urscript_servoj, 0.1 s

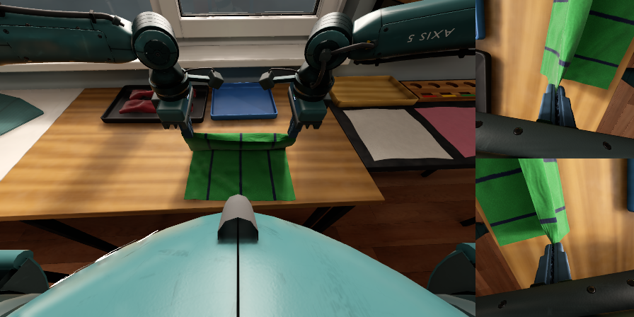R joints 120 36 -118 112 -77 71 -22, 435 -139 123, 11 0 -99, 99 1 11, 2. L joints 110 37 -106 111 98 -79 -18, 435 125 124, 11 0 -99, -99 -1 -11, 2. Torso joints 311. Base. Head 0 52. Camera 105 0 433, 62 0 -78, 0 -100 0
servoj([2.0986, 0.6281, -2.0625, 1.9504, -1.3384, 1.2390, -0.3762]) # right
rq_move(251) # right
servoj([1.9256, 0.6443, -1.8484, 1.9370, 1.7096, -1.3802, -0.3073]) # left
rq_move(250) # left
set_torso([0.311])
set_base([0.000, 0.000, 0.0000])
set_head([0.0011, 0.9009])

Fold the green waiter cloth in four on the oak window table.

servoj([2.1115, 0.6568, -2.0713, 2.0590, -1.3795, 1.2200, -0.2914]) # right
rq_move(255) # right
servoj([1.9243, 0.6716, -1.8521, 2.0428, 1.6782, -1.3684, -0.2262]) # left
rq_move(253) # left
